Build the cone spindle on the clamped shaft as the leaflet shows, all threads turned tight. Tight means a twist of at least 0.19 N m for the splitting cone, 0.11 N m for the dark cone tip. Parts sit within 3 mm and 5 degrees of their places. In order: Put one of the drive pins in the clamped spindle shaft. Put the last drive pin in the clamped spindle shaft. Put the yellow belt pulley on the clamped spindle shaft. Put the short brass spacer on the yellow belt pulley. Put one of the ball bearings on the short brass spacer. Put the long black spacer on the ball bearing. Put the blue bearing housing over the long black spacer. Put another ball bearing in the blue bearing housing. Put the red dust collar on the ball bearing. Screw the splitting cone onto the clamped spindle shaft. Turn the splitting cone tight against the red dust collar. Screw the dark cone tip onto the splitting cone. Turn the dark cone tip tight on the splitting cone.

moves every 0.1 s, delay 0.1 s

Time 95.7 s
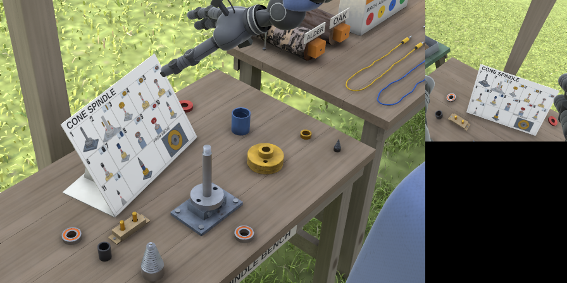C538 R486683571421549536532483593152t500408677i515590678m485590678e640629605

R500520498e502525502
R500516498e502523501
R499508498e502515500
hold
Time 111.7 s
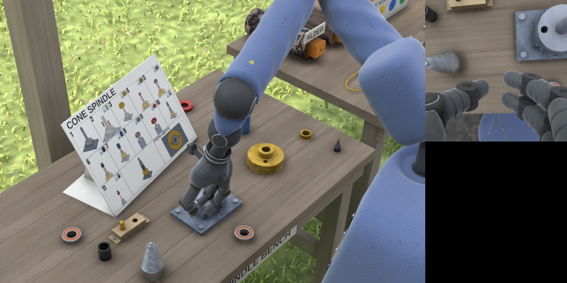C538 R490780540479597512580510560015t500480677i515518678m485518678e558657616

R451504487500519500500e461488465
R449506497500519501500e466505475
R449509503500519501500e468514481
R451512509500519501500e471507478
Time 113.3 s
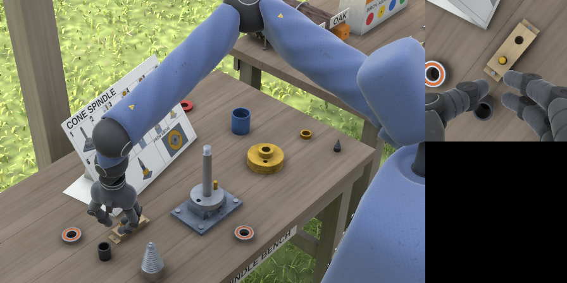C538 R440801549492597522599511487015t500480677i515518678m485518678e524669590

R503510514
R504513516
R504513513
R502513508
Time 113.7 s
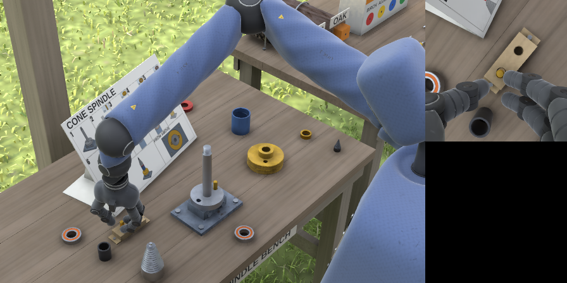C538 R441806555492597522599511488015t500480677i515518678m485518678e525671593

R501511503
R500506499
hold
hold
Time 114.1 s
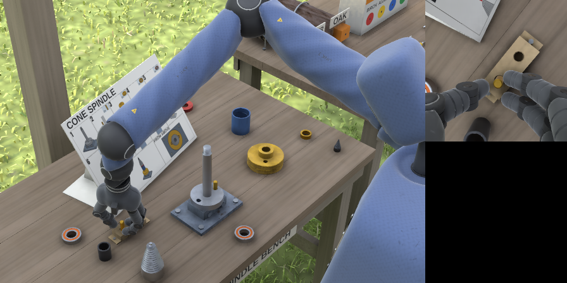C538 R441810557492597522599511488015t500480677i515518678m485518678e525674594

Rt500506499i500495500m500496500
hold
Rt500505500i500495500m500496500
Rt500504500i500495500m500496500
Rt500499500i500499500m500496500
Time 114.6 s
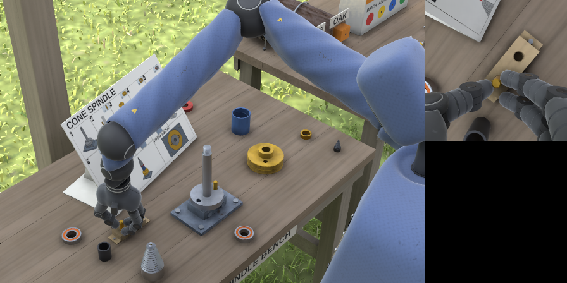C538 R442810557491597522599511488006t500485677i515514678m485514678e525674594

Rm500496501
Ri500500499m500496500
Rm500495500
Rt500504499i500496499m500498499
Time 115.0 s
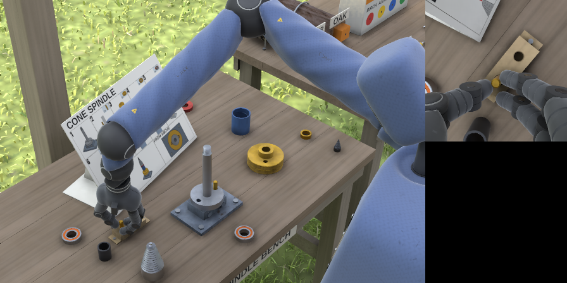C538 R442810557492597522599511488005t500484676i515514678m485509678e525674594

Rt500507497i500493498m500497498
Rt500508497i500493498m500497498
Rt500507497i500492497
Rm500498499
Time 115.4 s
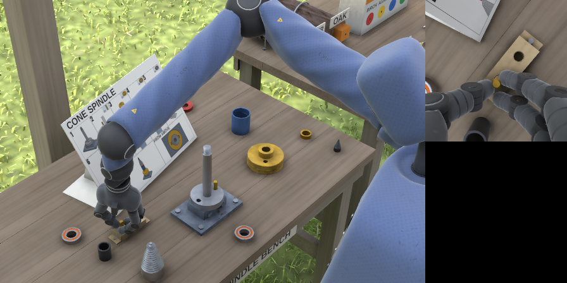C538 R442810557492597522599511488000t500487675i515513678m485506676e525674594

Ri500491497
Rt500506498
hold
hold
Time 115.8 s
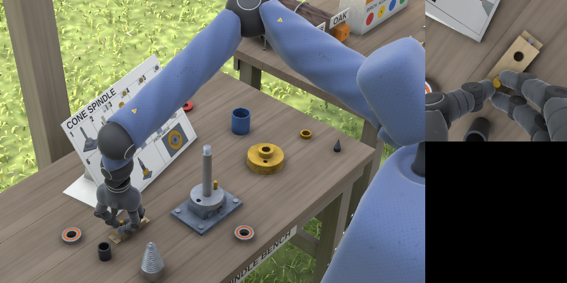C538 R442810557492597522599511488000t500487675i515513678m485505676e525674594

R500490499t500507497i500490496m500498499
R501482499501501500500
R506477501501508500500i500489496
R513478503500518500500e505490501
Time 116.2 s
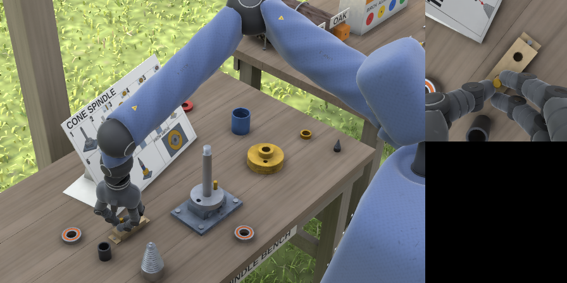C538 R442807557492597523599512487000t500488675i515513678m485504675e526672594

R525478508500530500500e508479498
R536479511501540500500t500508497i500488495m500498499e510469494
R543480514501546500500e514471499
R545482515500548499500e518473503
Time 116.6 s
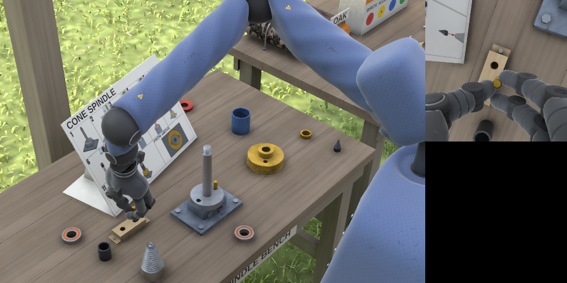C538 R452798560500597524586512450000t500488675i515513678m485503675e530663594

R547485517500549499500e522484513
R546486516500548499500e526487518
R545489517500545499500e528491522
R542491517500542499500e531498527
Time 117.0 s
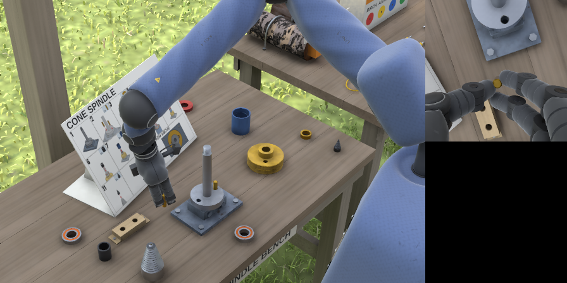C538 R471792567515597518535512407000t500488675i515513678m485503675e540654599

R532495513500533499500e525507526
R521498510500523498500
R509499505500511499500
R503500500
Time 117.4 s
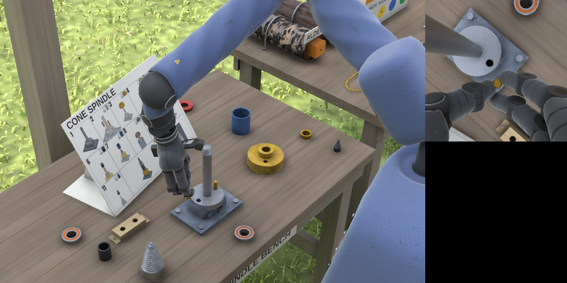C538 R485790573522597509485512402000t500488675i515513678m485503675e552654610

R501499498500500499500
hold
R500499499
hold
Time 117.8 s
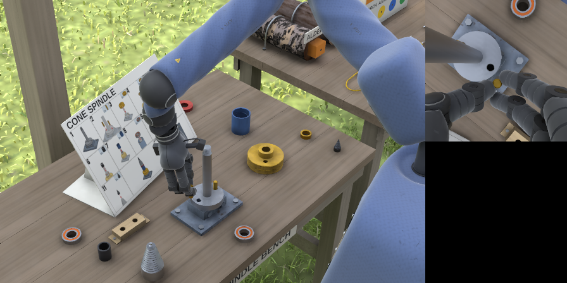C538 R486790573523597508484512402000t500488675i515513678m485503675e552654610

hold
R507503506498500499500
R513508512497500499500
R513511512497500499500
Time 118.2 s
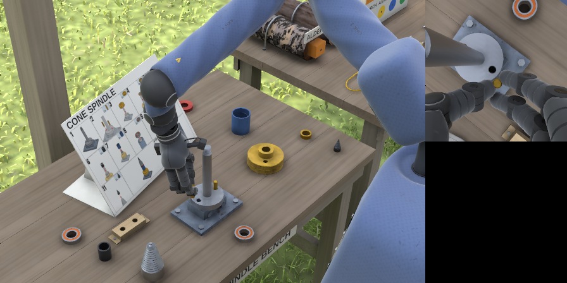C538 R487791575524597507485510402000t500488675i515513678m485503675e553655611

R507510506
R502508501i500487494
R500507499500500500500
R501507498
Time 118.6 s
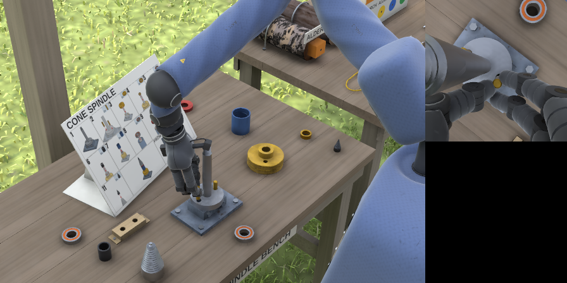C538 R490796578525597505485508402000t500488675i515513678m485503675e555658615

R501508499
R501509499e496506500
R500510499
hold
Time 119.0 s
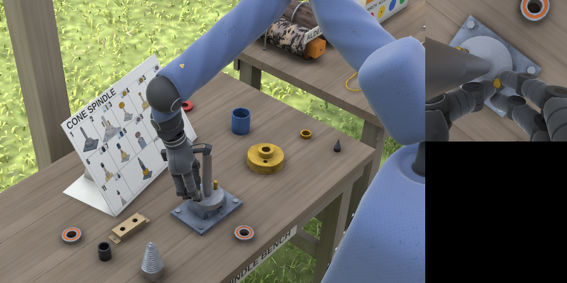C538 R490800578525597504485508402000t500488676i515513678m485503675e554661615

R499501499
R500500499
hold
Rt500505498i500490496m500499500
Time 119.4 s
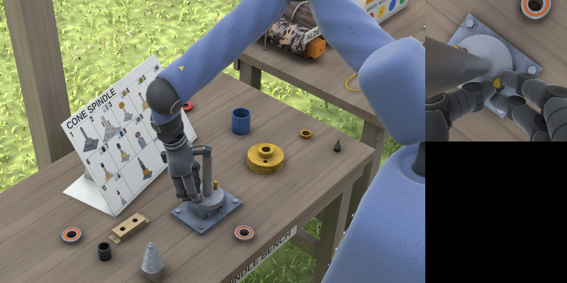C538 R490801578525597504485508402000t500488675i515513678m485503675e554662615

R500499499t500502499i500497499
Rt500499500i500501500m500501500
R500499499t500498500i500502500m500503500
Rt500497500i500503500m500504500
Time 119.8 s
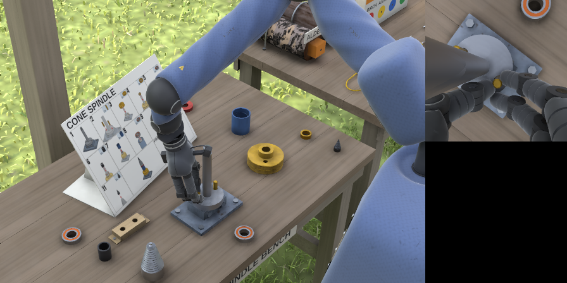C538 R490801578525597504485508402000t500487676i515514678m485503675e554662615

Rt500496500i500504500m500505500
Rt500494501i500504500m500510502
Rt500496501i500502500m500510503
Rm500509503
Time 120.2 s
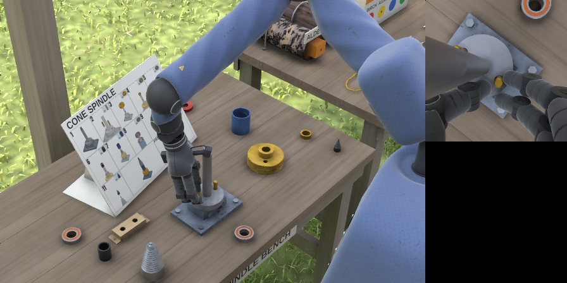C538 R490801578525597504485508402012t500481676i515519678m485513676e554662615

R500496499
R500488499
R499478497500498500500m500502500
R495469493500492498500
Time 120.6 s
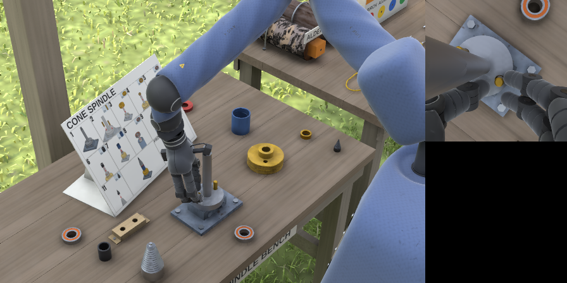C538 R490797578524597504486508401015t500481677i515519678m485518678e555659615

R492464489499484496500t500495500i500504500m500505500e488473476
R488456487499477495500t500487500i500513500m500513500e483464465
R489450486500474494500t500479500i500520500m500521500e485459460
R493444488500472493500t500475500i500525500m500525500e489456457
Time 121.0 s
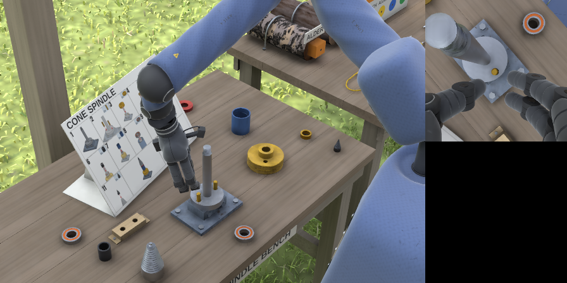C538 R486782574528596510511507401031t500472677i515526678m485526678e552649607

R500445493501471493500t500474500i500527500m500527500e496456459
R512452505502471493500t500473500i500528500m500527500e508458469
R524462515502471494500t500477500i500523500m500523500e519459476
R535481525503472494500e525460477
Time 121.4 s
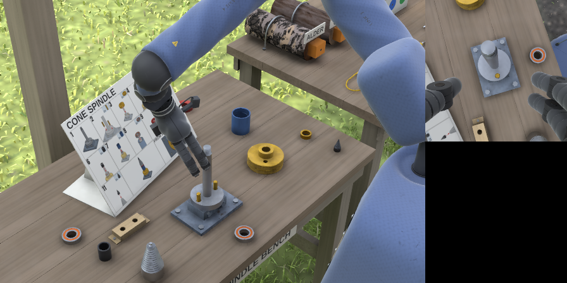C538 R489761574529593524551506414096t500440677i515559679m485558679e552630591

R541497530503472494500i500507499e525469485
R542509531504472494500e523483499
R541516531505472495500e521493510
R541522531505471496500e521505522
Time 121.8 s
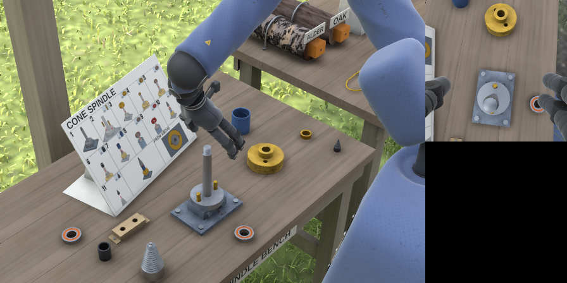C538 R505761587523589540582504442116t500430677i515569678m485568678e563616585

R539523530505472496500e522510528
R539526529506471497500e522511528
R538526529506472498500e522512527
R537527528506472498500e524516532
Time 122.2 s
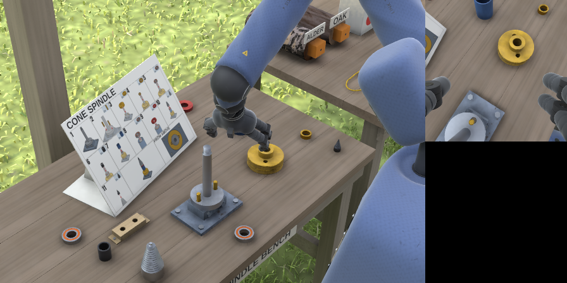C538 R523773603506584554599503486117t500429677i515569678m485568678e575619598

R535528528506473499500e528522537
R530526524506476500500e529525537
R526523520505479500500
R522520517504482500500e541533542
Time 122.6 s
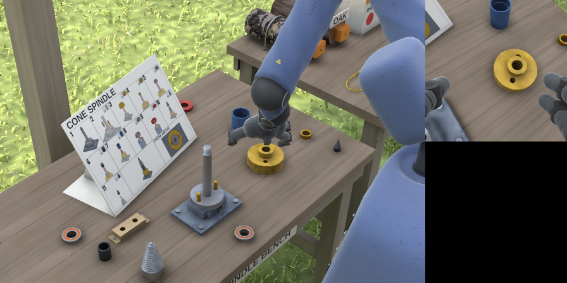C538 R535784614486579559598501522117t500429677i515569678m485568678e587628612

R519518515504485501500e547539544
R516516513503487501500e552542543
R514515511503488501500e556543539
R512514510503488501500e563546536
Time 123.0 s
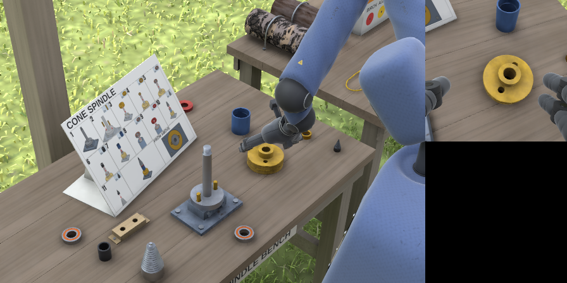C538 R542791620473576559591500541117t500429677i515569678m485568678e607644629

R511514509503489501500e568551533
R508512508502491501500e568548527
R505507505501495501500
R501502501
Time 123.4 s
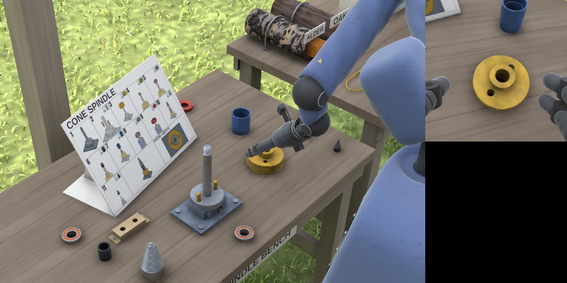C538 R545796624466575557586500552117t500429677i515569678m485568678e626658638

hold
hold
R500507504e524526510
R501516511500499500500e537546515
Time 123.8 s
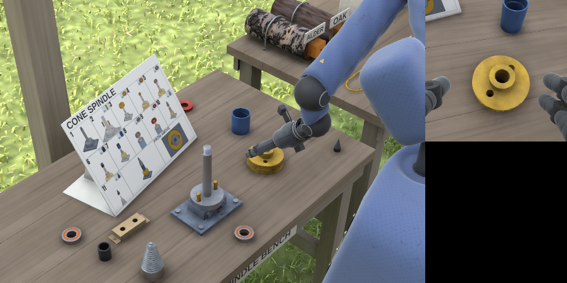C538 R545797625465574557585500552117t500429677i515569678m485568678e631663640

R500524514e540558517
R497525512e534559514
R495524509e528557511
R494522507t500504499i500496500m500497499e526548507
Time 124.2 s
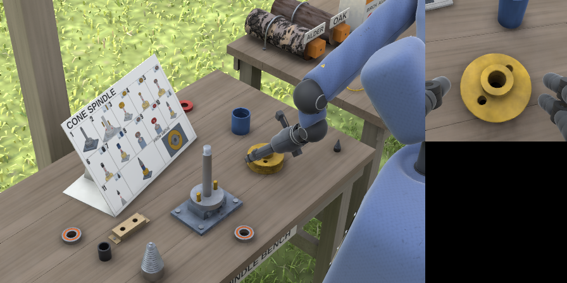C538 R544808631465575557585499553117t500429677i515569678m485568678e642685646

R495517505t500506500m500498500e522537504
R497512503t500515501i500489501m500491501e518527502
Rt500502500i500497500m500497500e513516501
Rt500509500i500491500m500490500
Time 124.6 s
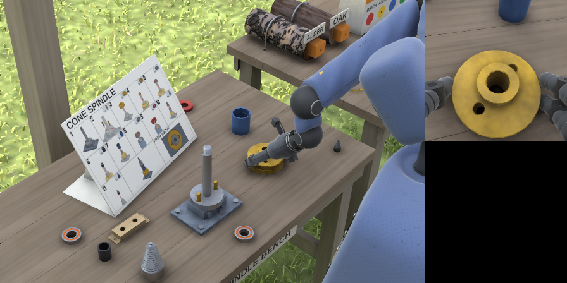C538 R543814633465574557585499553103t500437677i515563678m485563679e646695647

R500499498t500506500i500494500m500494500
Rt500509501i500492501m500492501
Rt500521499i500484500m500484500
Rt500534496i500474499m500474499
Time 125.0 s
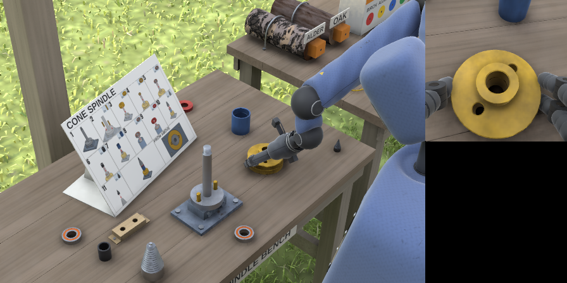C538 R543814633465574557585500553101t500438677i515562678m485562678e647695647

Rm500474499
Rt500537495i500470498m500469498
Rt500536495
hold
R499497498m500469497
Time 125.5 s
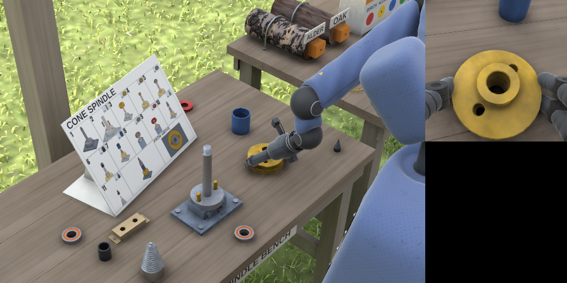C538 R543814633465574557585499553100t500440677i515562678m485562678e646695647

R499489498500501501500e509503499
R498478497500502501500e503496499
R494465492500505501500e481479499
R489456487500508501500t500537494i500478497m500463496e457462497
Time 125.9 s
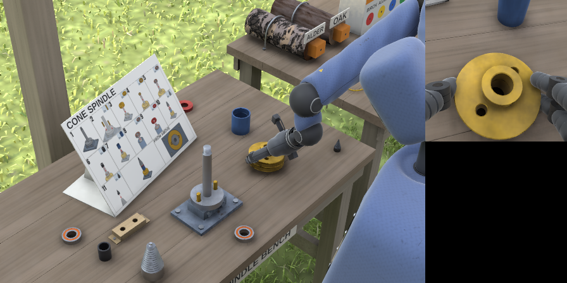C538 R542809633466574557586500551093t500442677i515553678m485562678e646694647

R485453482500509500500e441454492
R483451479501510499500e435448487
R482454478501509499500e434440478
R482459479501509499500e439437472
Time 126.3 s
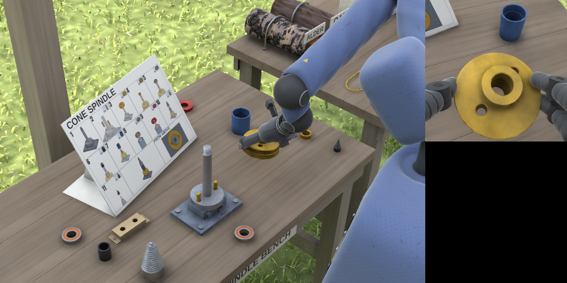C538 R537792626473575561591500541093t500442676i515553678m485562678e624676644

R482461479501509500500e444440466
R480461475501509500500e448442462
R477458472501509500500e451443457
R475457470500510499500e456448454
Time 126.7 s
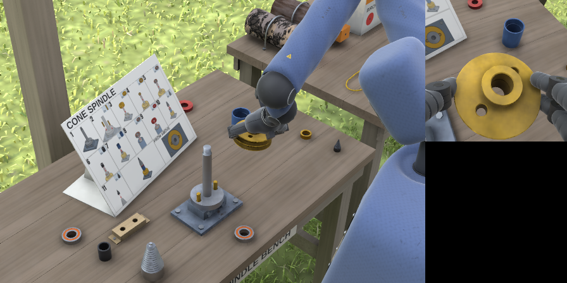C538 R529777617480574564596500529092t500442676i515553678m485562678e599650630

R473457469500510499500e462453454
R473460469500510500500e466460454
R473462469500510500500e469459451
R472463467500510500500e470456443
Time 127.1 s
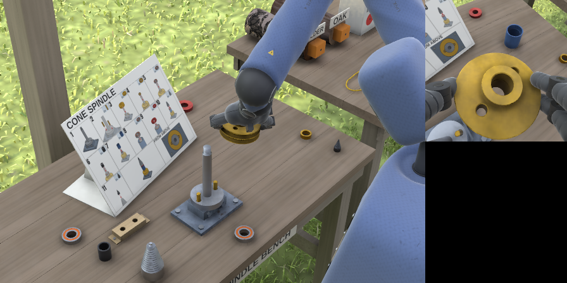C538 R517760603491574566599500513092t500443676i515553678m485562678e578625605

R472465466500509500500e472452430
R471470465500509500500e472457426
R471475465500509500500e474474442
R472487467500508500500e470488452
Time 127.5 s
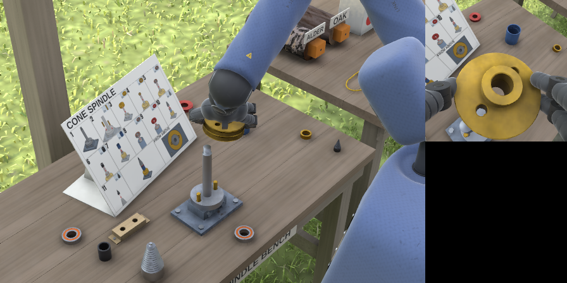C538 R506748589501574567600500499092t500442676i515553678m485562678e566608577

R475504470500508500500e463494449
R481514478500507500500e465496449
R489515487500505500500e474501465
R497510495500503500500e486504487
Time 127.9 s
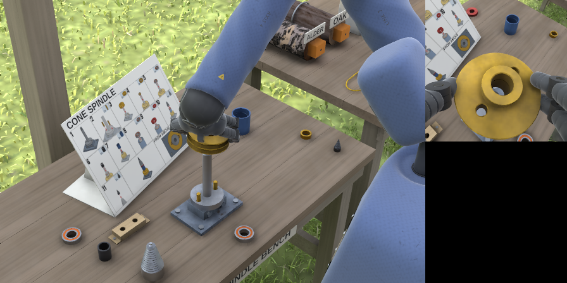C538 R498752581507574567599499490092t500442676i515553678m485562678e555606561

Re495504499
hold
hold
R500497497
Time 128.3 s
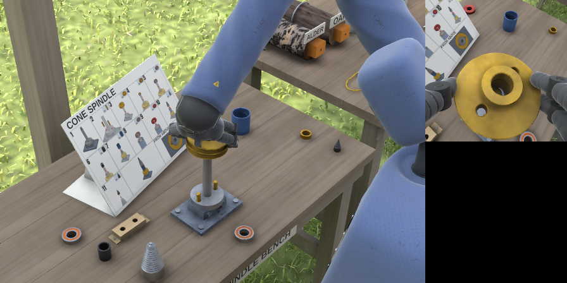C538 R498755581509574566599499488092t500443676i515553678m485562678e552607557

hold
hold
hold
hold
R499498499500500496500
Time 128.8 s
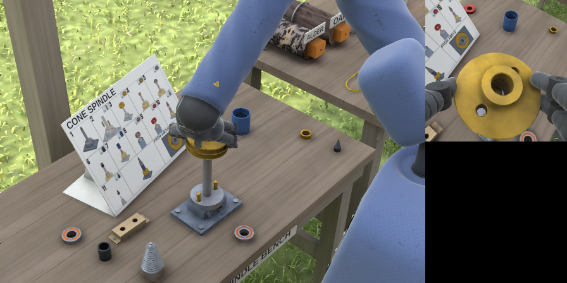C538 R498755580508574566599499488092t500443676i515553678m485562678e552607557

R497500501500500493500
R496505502501500493500
R498509501501500495500
R500511499
